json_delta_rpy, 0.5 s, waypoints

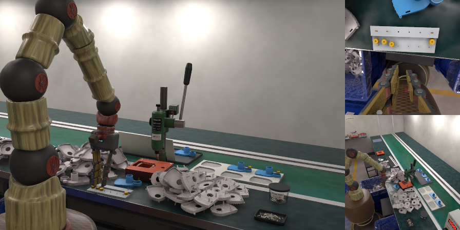R 392 48 74, -11 5 -99, 13 -99 -7, 17. Base. Camera -725 -763 596, 89 42 -20, 43 -90 3

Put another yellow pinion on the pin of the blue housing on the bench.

{"arm": {"position": {"x": 65.0, "y": 30.5, "z": 15.1}, "rotation": {"roll": 10.2, "pitch": -10.5, "yaw": 29.1}}, "base": {"forward": -0.2, "left": 0.1, "turn_left": 0.0}}
